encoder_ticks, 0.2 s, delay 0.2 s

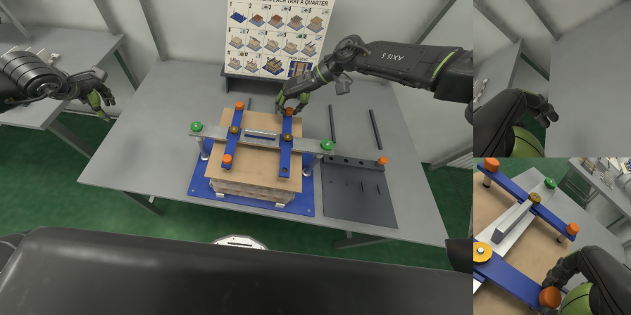R joints 96 30 -117 67 -38 54 109, 559 -123 952, -2 -1 -100, 7 100 -1, 20, tips 15 29 124, 23 63 125, 7 65 125, -10 43 56, -22 42 51. L joints 112 85 -119 112 -122 59 -124, 464 445 995, 1 1 -100, -94 -33 -1, 51, tips 15 -14 124, 24 -80 125, 6 -80 125, -10 -40 66, -21 -39 60. Torso joints 460. Base. Camera 91 9 1413, 50 5 -86, 10 -99 0
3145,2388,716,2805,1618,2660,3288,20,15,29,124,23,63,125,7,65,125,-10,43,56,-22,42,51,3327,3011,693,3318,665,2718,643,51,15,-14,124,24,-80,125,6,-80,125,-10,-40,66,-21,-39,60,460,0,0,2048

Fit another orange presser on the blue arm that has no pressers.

3138,2386,717,2800,1617,2657,3283,5,16,47,118,22,56,123,5,54,120,-10,43,56,-22,42,51,3327,3011,693,3318,665,2718,643,51,15,-14,124,24,-80,125,6,-80,125,-10,-40,66,-21,-39,59,460,0,0,2048
